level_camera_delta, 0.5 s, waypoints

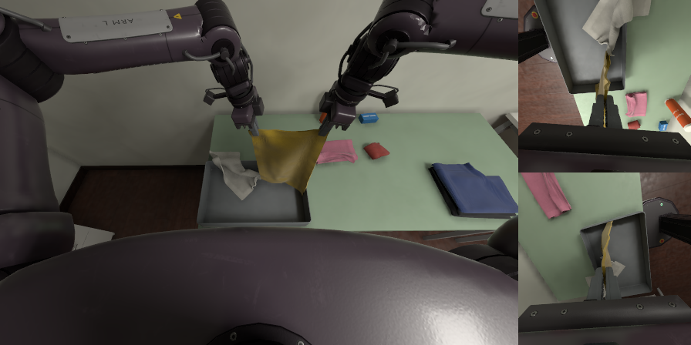R 186 388 342, -9 99 5, -17 4 -98, 4. L -11 424 373, 25 97 -1, 17 -4 99, 3. Base. Head 0 62. Camera 851, 0 89 47, 100 0 0

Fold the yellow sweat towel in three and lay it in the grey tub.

R476500506500500500502 L477497501500500500497 B500500500
